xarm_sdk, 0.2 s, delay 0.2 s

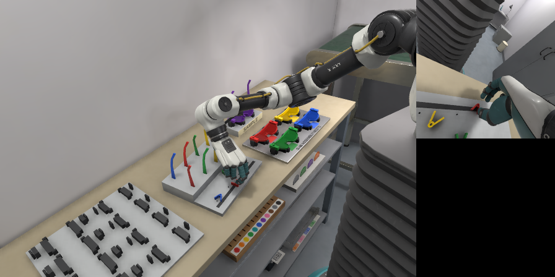R 355 -369 57, 0 0 -100, -10 100 0, 20, tips 15 29 124, 23 65 125, 6 64 125, -10 40 66, -22 39 60. Base. Camera 725 236 697, -35 -75 -56, -88 47 -9
arm.set_servo_cartesian([355.4, -369.3, 56.8, 179.7, 0.1, -174.3])
arm.set_gripper_position(179)
arm.move_thumb(15.2, 29.4, 124.4)
arm.move_index(23.4, 64.7, 125.1)
arm.move_middle(6.3, 64.4, 125.4)
arm.move_ring(-10.0, 40.2, 66.0)
arm.move_little(-21.6, 39.2, 59.6)
base.move(0.0, 0.0, 0.0)

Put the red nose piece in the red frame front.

arm.set_servo_cartesian([354.9, -369.2, 29.0, 179.9, 0.1, -174.3])
arm.set_gripper_position(177)
arm.move_thumb(15.2, 28.6, 124.0)
arm.move_middle(6.3, 64.0, 125.8)
arm.move_ring(-10.2, 40.7, 65.7)
arm.move_little(-21.4, 39.2, 59.7)
